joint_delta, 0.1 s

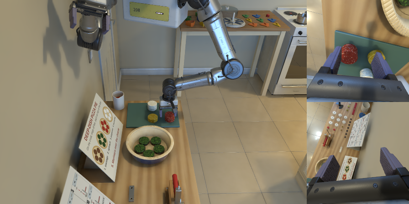R joints 64 -11 -21 95 16 -110 -18, 609 22 727, 64 32 -70, 70 -63 34, 94. L joints 3 38 -70 108 16 -74 97, 188 158 100, 0 0 -100, 48 -88 0, 69. Torso joints 747. Base. Camera 1296 525 1044, -74 -30 -60, -39 92 1

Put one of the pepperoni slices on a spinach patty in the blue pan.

L452502502521453497566500 B500500500
